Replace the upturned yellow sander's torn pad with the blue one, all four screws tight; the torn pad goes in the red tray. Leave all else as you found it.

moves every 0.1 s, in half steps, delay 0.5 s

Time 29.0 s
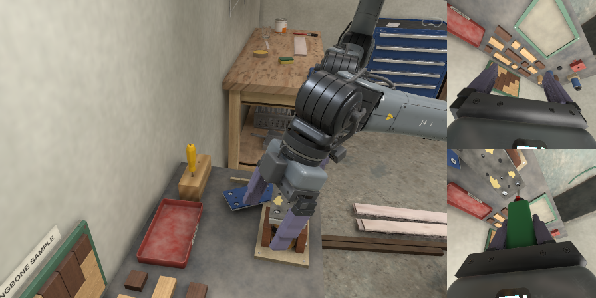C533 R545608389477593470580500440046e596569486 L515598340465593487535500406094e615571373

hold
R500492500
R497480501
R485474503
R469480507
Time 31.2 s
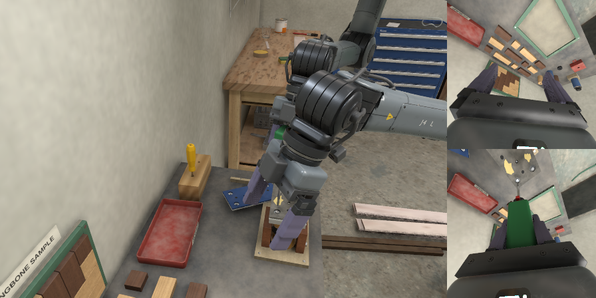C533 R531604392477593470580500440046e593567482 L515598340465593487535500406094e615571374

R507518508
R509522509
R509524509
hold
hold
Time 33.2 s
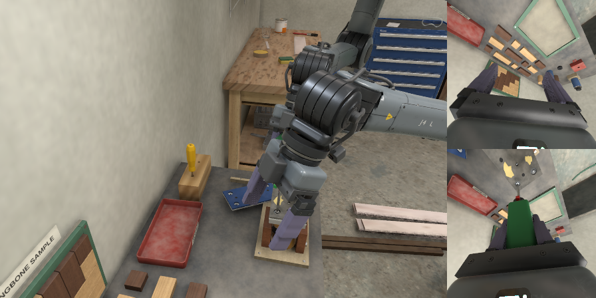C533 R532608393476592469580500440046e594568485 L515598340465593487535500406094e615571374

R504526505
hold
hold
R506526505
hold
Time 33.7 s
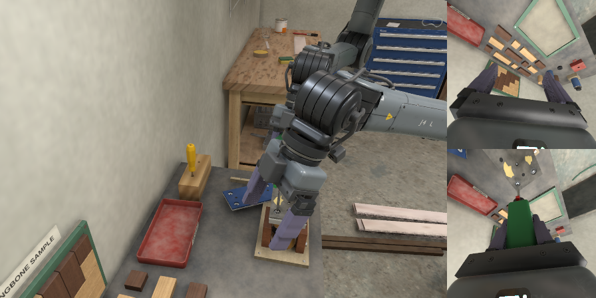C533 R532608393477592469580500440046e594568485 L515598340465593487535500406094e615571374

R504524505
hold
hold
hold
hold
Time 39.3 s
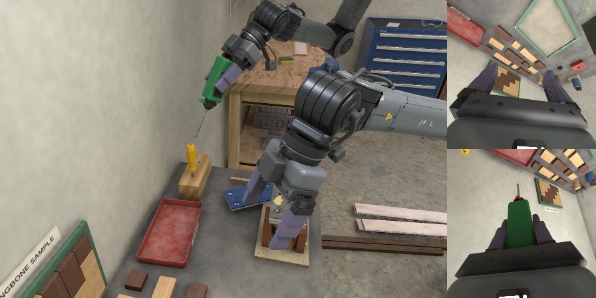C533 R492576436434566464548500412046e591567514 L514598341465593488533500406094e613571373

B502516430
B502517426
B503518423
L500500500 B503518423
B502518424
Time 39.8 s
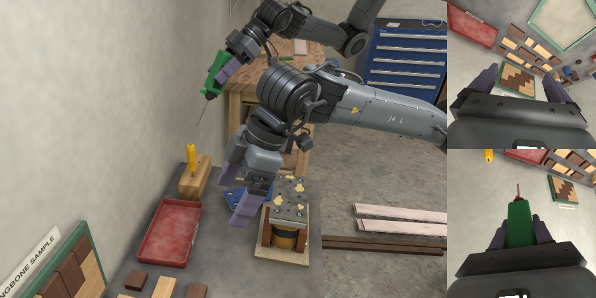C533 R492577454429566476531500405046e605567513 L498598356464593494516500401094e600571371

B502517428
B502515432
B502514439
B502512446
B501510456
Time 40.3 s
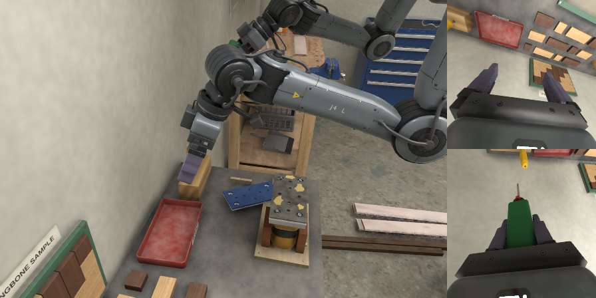C533 R500576482425566497503500400046e625567506 L478598387463593505488500401094e579571371

B501508466
B501505477
B500503488
hold
hold
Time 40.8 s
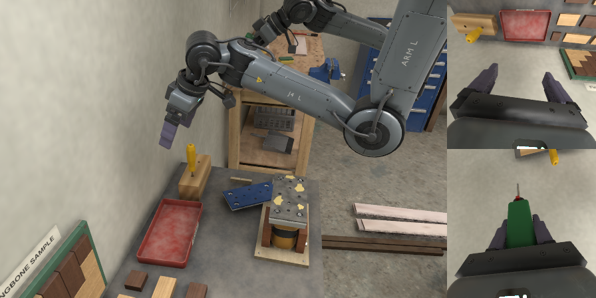C533 R512576503427566515479500402046e639567498 L468598416466593513465500406094e564571376

hold
hold
hold
hold
R500504500 L500506500
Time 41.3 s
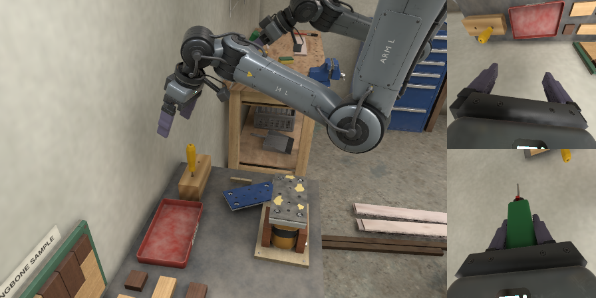C533 R516576507428566520474500404046e642567496 L467598423466593515459500409094e562571378

R500518500e500518500 L500520500e502518501
R502534501e500536500 L500536500e500536500
R502546501e502544501 L500546500e502544501
R500546500e503540504 L500546500e503542504
R500544500e502540501 L500544500e503540504
R500536500e498540499 L499538502e498540499
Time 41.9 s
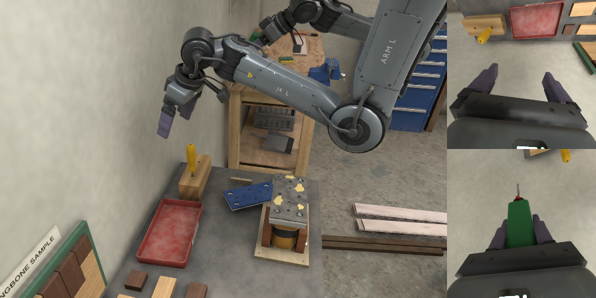C533 R516578507428566520474500403046e642568496 L467600423466593515459500409094e562572378

R500522500e494540495 L499524502e491538491
L500508500
hold
hold
hold
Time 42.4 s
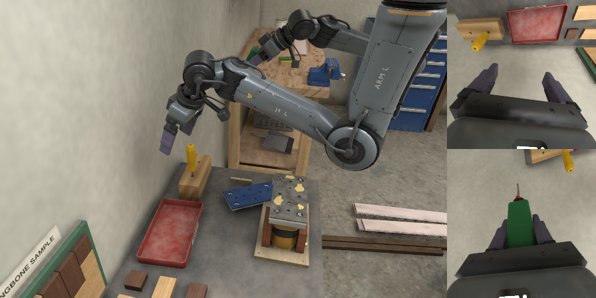C533 R516591507428566520474500404046e642580496 L467613423466593515459500409094e563584379

R500500500
L503506504500502500500
L514518512498510499500
L528532519494518499500
L542544527491526500500
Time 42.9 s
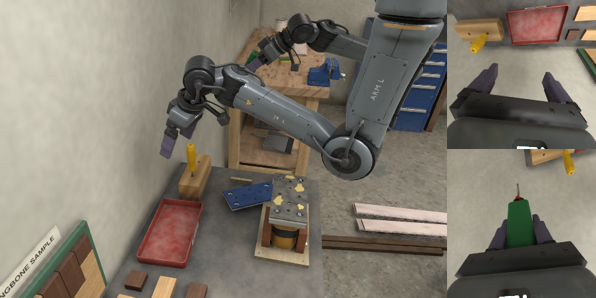C533 R516592507428566520474500404046e642583496 L467614423466593515459500409094e562586378

L549552532489532499500
L552556534490534497500
L554552531490534497500
L559546522489532499500
L561538512489534499500
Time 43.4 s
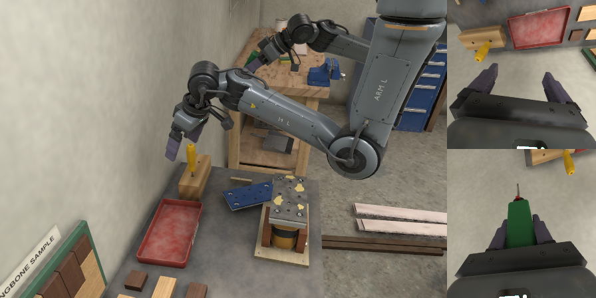C533 R516592507428566520474500404046e642583496 L471619426468594516451498413094e565587378

L565532500490534497500
L567522492490534497500
L570514483489534499500
L573508473489534499500
L577502466490534497500
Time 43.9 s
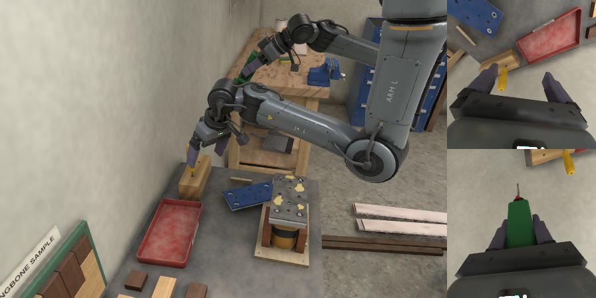C533 R516592507428566520474500404046e642583496 L488634434476596515424490436094e575587374

L578500464488534496500
L578498464488532496500
L574498462490532497500
L577498461490534497500
L577498461490534497500
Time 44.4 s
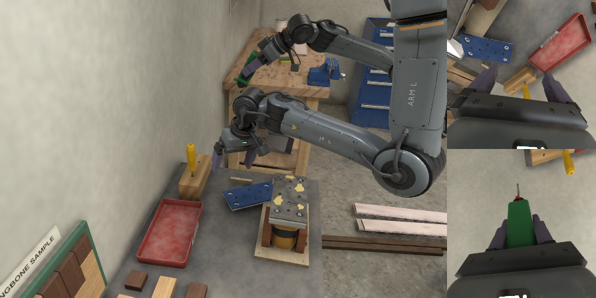C533 R516592507428566520474500404046e642583496 L506637429481597512408487462094e582585364

L577498461489534499500
L573498464489532499500
L561500466490528497500
L546508477493522496500
L526522489
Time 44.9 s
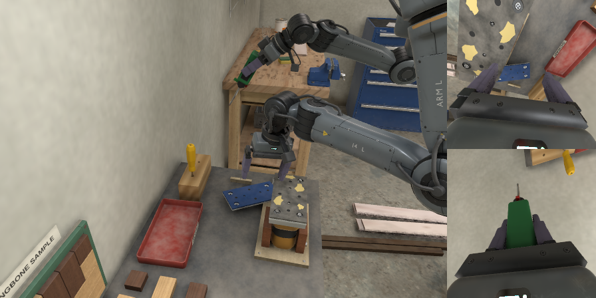C533 R516592507428566520474500404046e642583496 L529636417487599507401487498094e589576340

L509526496
L502516501500500500500
hold
hold
hold
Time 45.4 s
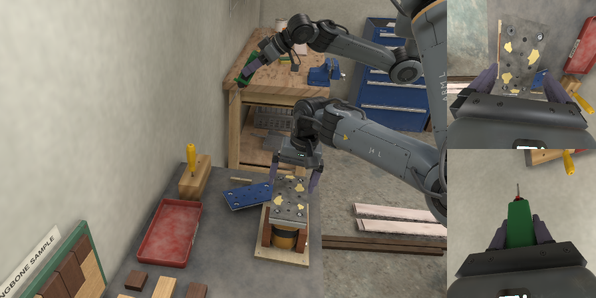C533 R516592507428566520474500404046e642583496 L544638410489599502403489521094e581568325

hold
hold
hold
L500510500
L501522498
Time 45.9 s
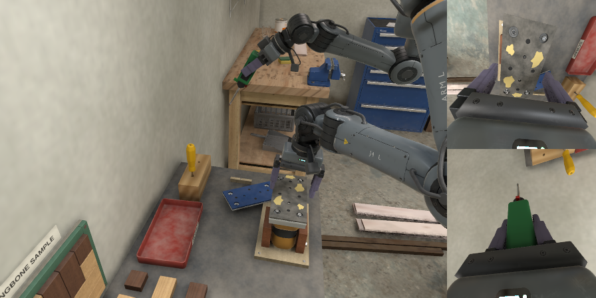C533 R516592507428566520474500404046e642583496 L544640410489599502403489521094e581568326

L498520499
L496514500501500498500
L495508502
L494504503499500497500
L492502503498500495500
L495504502498500490500
L495504502498500490500
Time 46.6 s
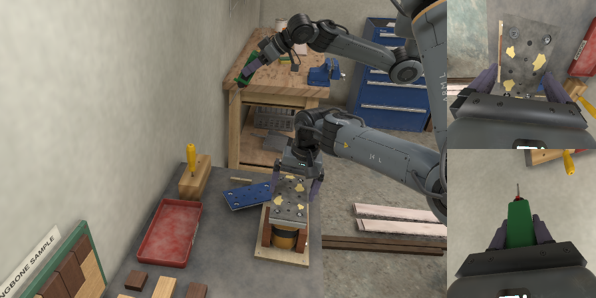C533 R516592507428566520474500404046e642583496 L544644410489599502403489521094e584569328

L495506502497500492500
L495506502498500495500
L495508502
L495506502500500500500
hold
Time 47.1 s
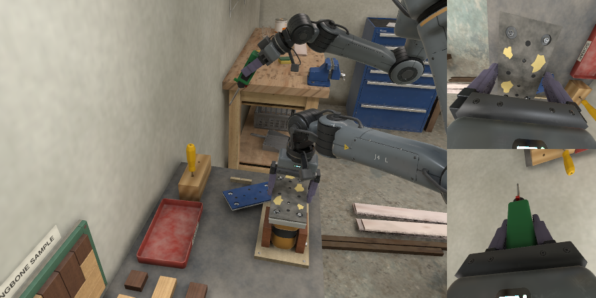C533 R516592507428566520474500404046e642583496 L543646410496600501402496521094e596572337

hold
L496500500501500503460
L496500500501500503460
L496500500502500501460
hold
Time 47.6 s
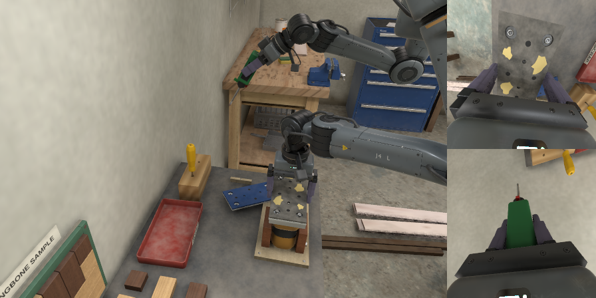C533 R516592507428566520474500404046e642583496 L543647410501600500402501521094e599573342

L495500502501500503460
L495500502501500503490
L495500502501500503490
L495492502501500503490
L495484502
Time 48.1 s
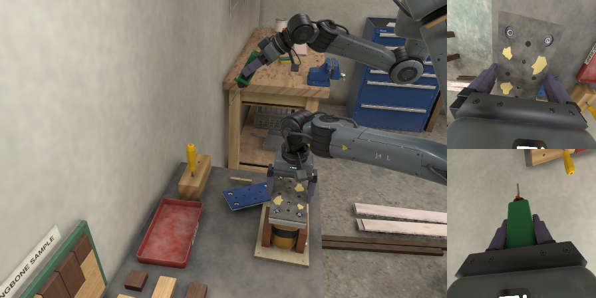C533 R516592507428566520474500404046e642583496 L543647410501600500402501521093e600573342

L496474500
L492470503
L477470508
L455472517500498500500e488522536
L428484525e475536561
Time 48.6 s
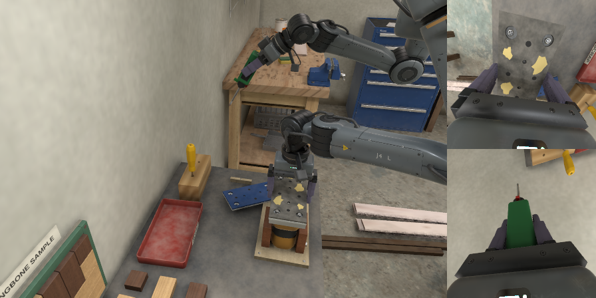C533 R516592507428566520474500404046e642583496 L543646410501600500402501521092e599573341

L409500531500498500500
L400512527500498500500
L397522516
L398534505500498500500
L402542498499496502500
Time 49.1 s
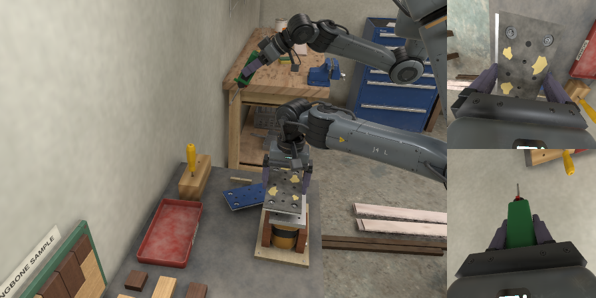C533 R516592507428566520474500404046e642583496 L538639412500600500402500521092e598575345

L404546493
L405550486499498502500
L411556480500498500500
L419562473500498500500
L428566465499498502500
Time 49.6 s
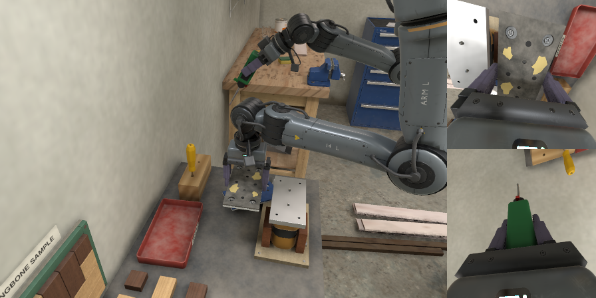C533 R516592507428566520474500404046e642583496 L509645417501600500402501518092e583586370

L438564463499498502500
L452550470
L467534481499498502500
L483516489
L496504495
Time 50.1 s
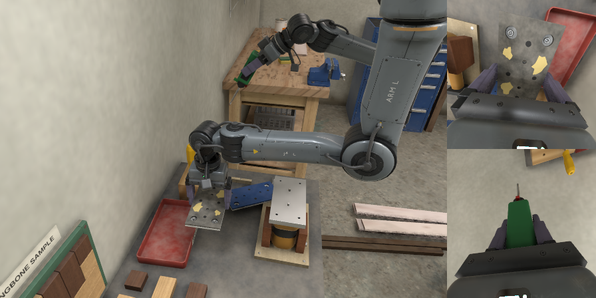C533 R516592507428566520474500404046e642583496 L485661412501600500401501516092e565587379

hold
hold
hold
hold
hold
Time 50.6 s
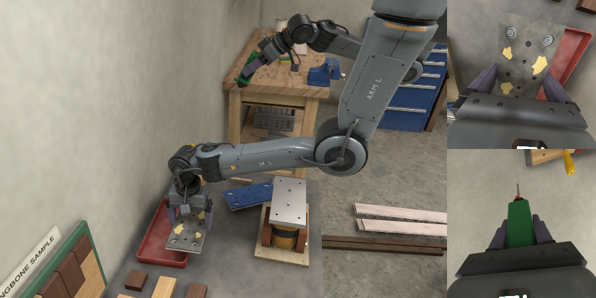C533 R516592507428566520474500404046e642583496 L475671406500600499401501515092e557586380

L481504510
L460510520501500498500
L442512528
L439516529
L449524528
L462530521502500501500
L479536509
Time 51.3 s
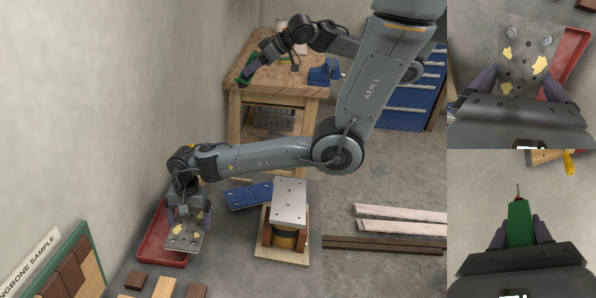C533 R516592507428566520474500404046e642583496 L472672408501600500401501515092e551585382

L494540503
L500534500500500500500
L500524500
L500516500
L500512500
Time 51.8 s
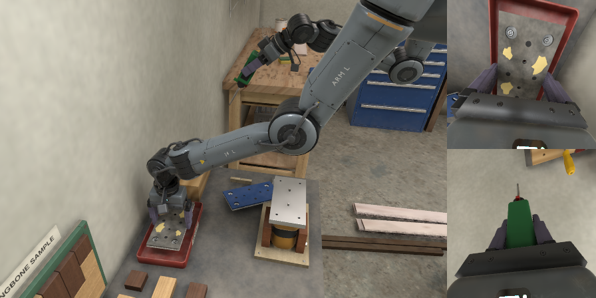C533 R516592507428566520474500404046e642583496 L460679414501600500401501515092e532578389

L500512500
L499510502
L499506502
hold
hold
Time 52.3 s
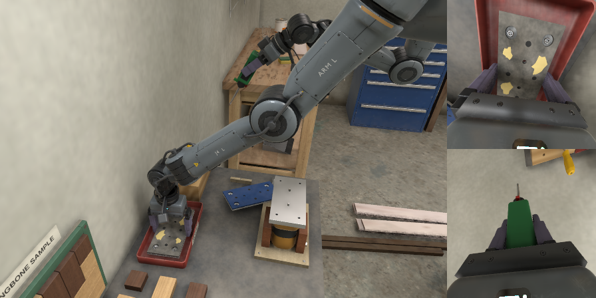C533 R516592507428566520474500404046e642583496 L460686414501600500401501515092e525573391

L502502501
L500502500500500500510
hold
hold
hold
hold
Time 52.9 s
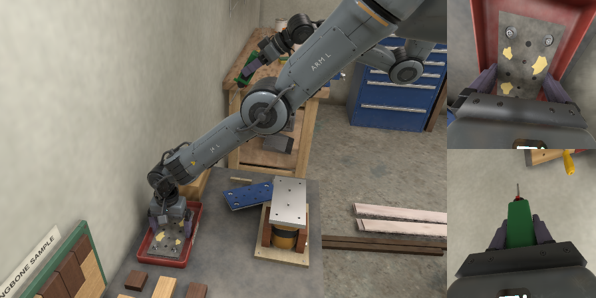C533 R516592507428566520474500404046e642583496 L459687414501600500401501515092e521570393

hold
L500500500
L500498500
L501494498
L503490499
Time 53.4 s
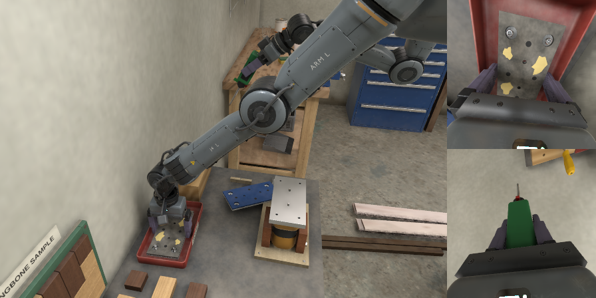C533 R516592507428566520474500404046e642583496 L459687414501600500401501515094e521570393

L502486501
L499476502
L499466502
L509462505500506500500e551528489
L520462513502512501500e559528490
L544474528502522501500
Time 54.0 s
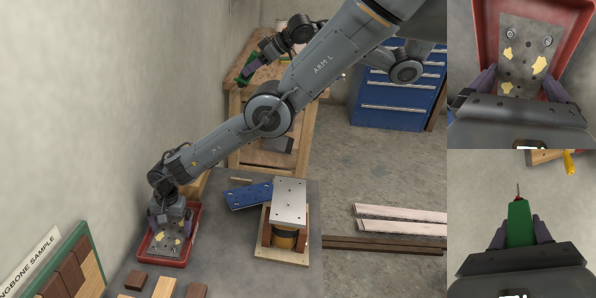C533 R516592507428566520474500404046e642583495 L459686414501600500401501515094e525573391

L564488538501530503500
L573498545501536503500
L573500545501536503500
L570498543503536504500
L572496544503536504500
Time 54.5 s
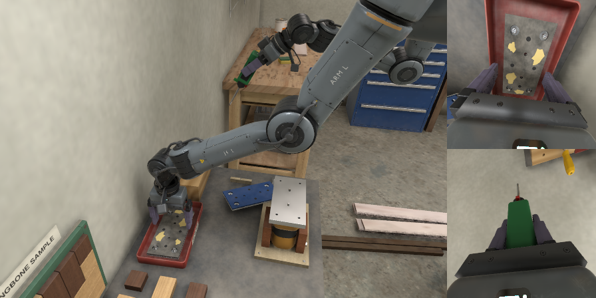C533 R516592507428566520474500404046e642583496 L462676416501600501402500521094e540581388

L572498544501536503500
L570498543501536503500
L572496544501536503500
L572496543501536503500e532502483
L571498542503536504500
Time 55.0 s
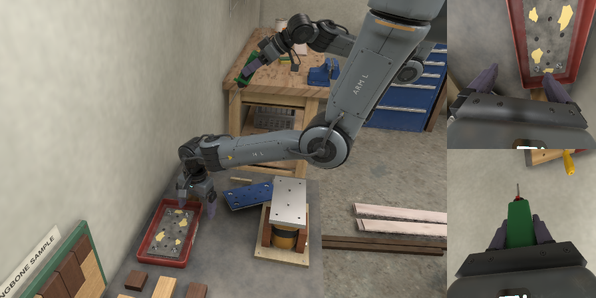C533 R516592507428566520474500404046e642583496 L482675428498600502415497552094e555586382

L572498544503536504500
L570496543501536503500
L566498542501534503500
L556504536501526503500
L542512527500516500500
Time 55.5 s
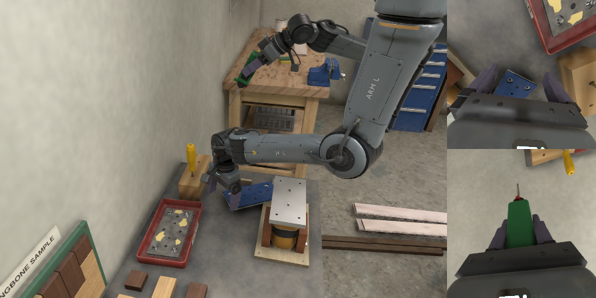C533 R516592507428566520474500404046e642583496 L502674440496600504438494578094e564587377

L532518521
L525522517
L513514509502500501500
hold
L498500499500500500500
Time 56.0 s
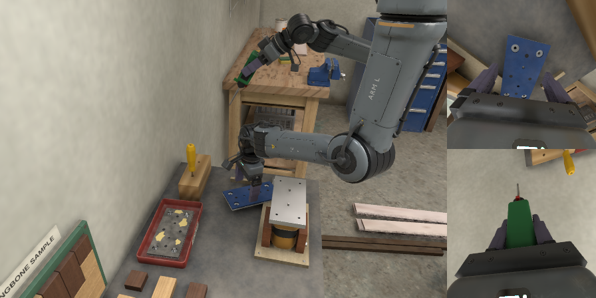C533 R516592507428566520474500404046e642583496 L519675451494600506463492593094e564587375

hold
hold
hold
hold
L499510497
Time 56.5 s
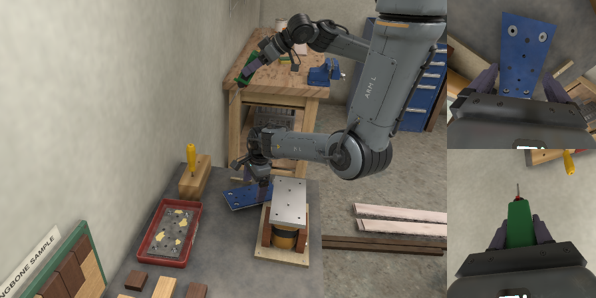C533 R516592507428566520474500404046e642583496 L524678454494600506465492593094e564587376

L497520496502500501500
L496520498
L496514503499500502500
L499506506497500501500
L499502506496500498500
L497504505493500496500
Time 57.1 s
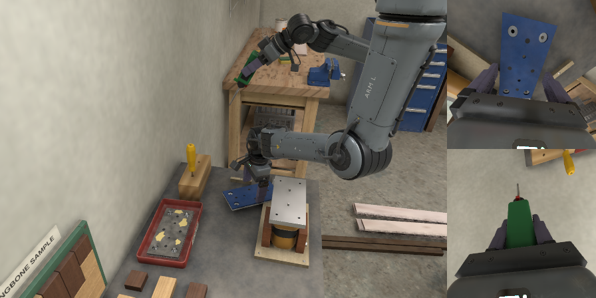C533 R516592507428566520474500404046e642583496 L524679453494600506465492593094e564587376

L495504504491498495500
L498504504492498498500
L501506503492500498500
L500508500495500497500
L499506502496500498500
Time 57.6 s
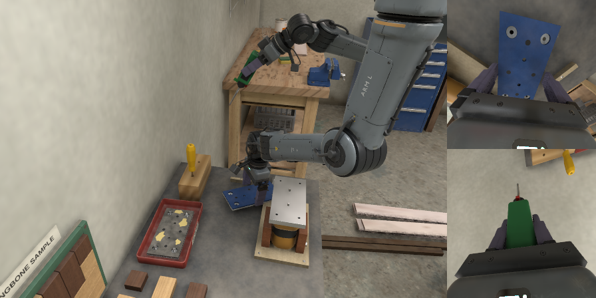C533 R516592507428566520474500404046e642583496 L523682454494600505465493593094e562586379

L498504499
L500502500498500499500
hold
hold
L500500500500500500460
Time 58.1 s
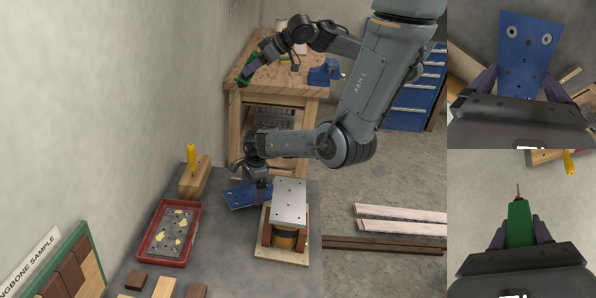C533 R516592507428566520474500404046e642583496 L523684455497600498464501593094e559586385

L500500500500500500460
L500500500500500500460
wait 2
L498500499500500500490
L499498502500500500490
L501488503500500500490
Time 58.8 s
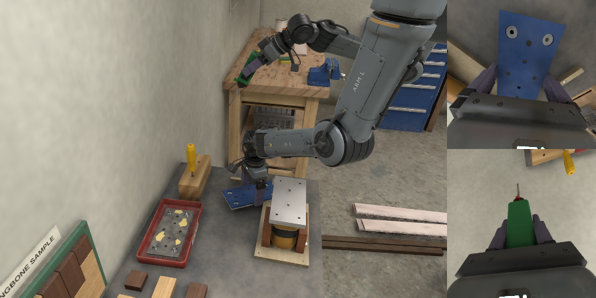C533 R516592507428566520474500404046e642583496 L523684454498600497464502593094e559586385

L503474508
L508464515
L507452522500496500500
L485440515500486500500
L461430502502474501500
L446422492502468501500
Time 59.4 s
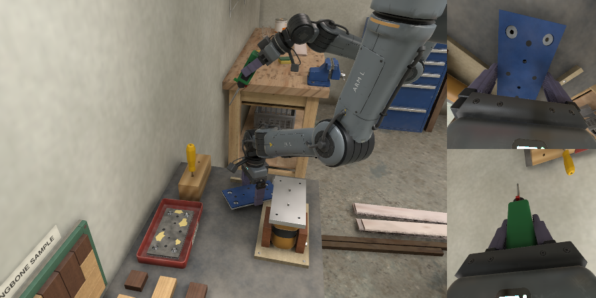C533 R516592507428566520474500404046e642583496 L523683455498600497464502593093e559586385

L445420485501466498500
L453420473501464498500
L466422457500464500500
L485430438500464500500
L500436428502464501500
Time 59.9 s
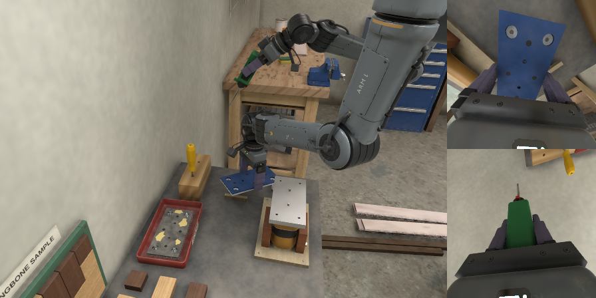C533 R516592507428566520474500404046e642583496 L520669458498600497454501589093e561586383

L517448421502464501500
L532462417500464500500e544494433
L545482418501464498500e550488427
L558496420501464498500e561482426
L562504424500466500500e567476429
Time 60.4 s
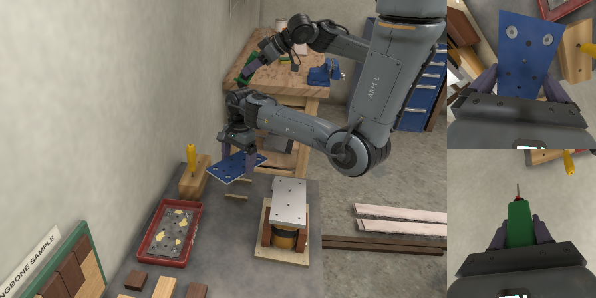C533 R516592507428566520474500404046e642583495 L509646446499600498425500566093e569587376

L560508430500470500500e563472436
L547508445500476500500e552474453
L532506465500484500500e536480469
L516502483500492500500e516490486
L505500496e505496496
